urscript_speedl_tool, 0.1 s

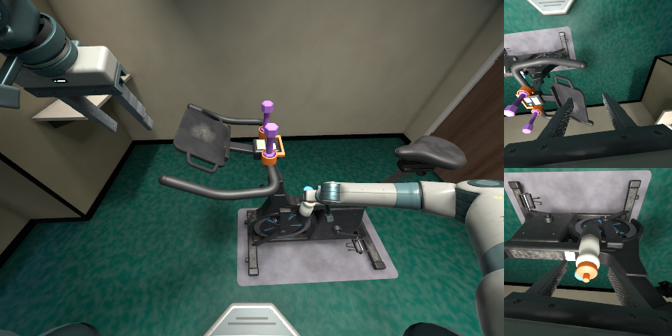R 291 755 487, 5 89 46, -100 1 9, 95. L -272 230 346, -3 91 42, -100 1 -8, 69. Base. Head 0 47. Camera 1506, 0 73 68, 100 0 0

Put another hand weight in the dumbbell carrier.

speedl(in_tool([0.002, 0.002, -0.211, 0.00, 0.00, 0.00]), a=5) # right
rq_move(66) # right
speedl(in_tool([0.000, 0.000, 0.000, 0.00, 0.00, 0.00]), a=5) # left
rq_move(118) # left
set_base([0.000, 0.000, 0.00])
set_head([0.00, 0.00])
